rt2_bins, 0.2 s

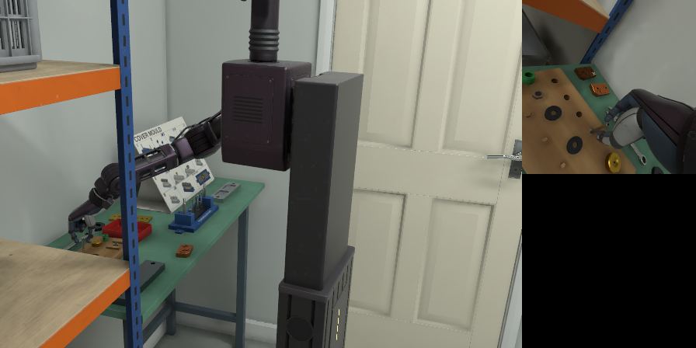R 555 42 69, 0 -1 -100, 89 46 0, 9, tips 13 24 105, 13 55 106, 6 37 62, -8 34 55, -18 33 50. Base. Camera -370 1015 663, 36 -88 -30, -92 -39 4

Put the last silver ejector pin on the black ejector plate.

0 128 128 128 128 128 128 247 128 133 128 129 122 128 128 128 128 128 128 128 128 128 128 128 128 128
